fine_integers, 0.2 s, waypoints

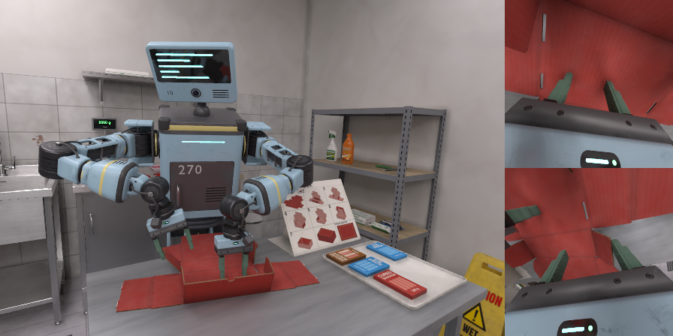R 396 -118 72, 0 29 -96, -1 -96 -29, 81. L 479 48 15, 5 0 -100, 6 -100 0, 59. Base. Camera 1286 -147 480, -94 29 -16, 29 96 3
39627,-11782,7157,-28464,158,-48,8057,47907,4781,1504,31391,942,717,5942,0,0,0

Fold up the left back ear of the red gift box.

39773,-9611,8190,-29628,170,9,4058,47715,4858,-89,31336,925,669,5952,-2,-9,-4
